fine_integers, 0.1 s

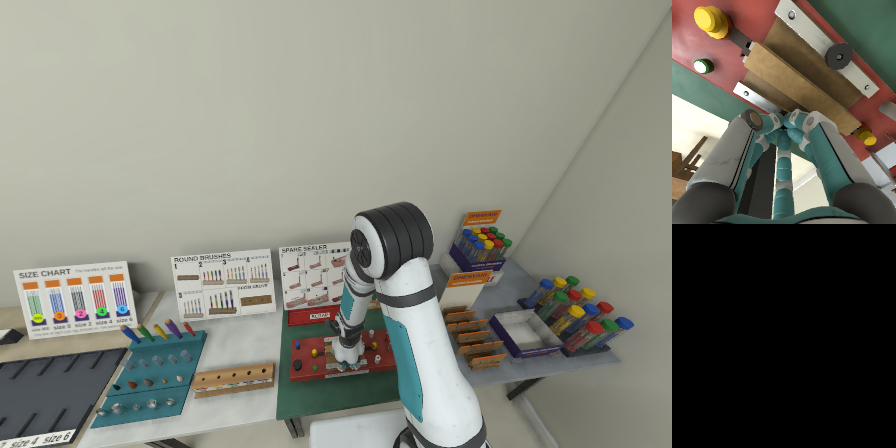R 374 98 92, 0 0 -100, -31 -95 0, 10, tips 0 -13 147, 12 -4 147, 7 10 147, -8 11 147, -12 -4 147. Base. Camera 28 178 956, 80 -9 -59, -11 -99 0
37407,9768,9219,30997,-4999,33,989,0,-1319,14696,1159,-424,14717,737,1012,14693,-750,1076,14738,-1184,-394,14680,0,0,0

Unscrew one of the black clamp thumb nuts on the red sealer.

37405,9762,9233,28977,-12038,6,868,0,-1234,14656,1062,-470,14686,754,924,14655,-685,1011,14695,-1132,-410,14658,-13,17,2
